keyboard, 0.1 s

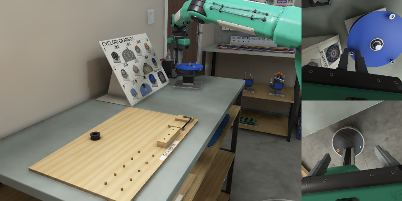R 500 25 1221, -1 100 -1, 62 1 78, 110. L 141 275 1389, -1 100 0, 74 1 -68, 16. Base. Camera 403, 0 33 94, 100 0 0

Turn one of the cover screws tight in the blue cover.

L> q11
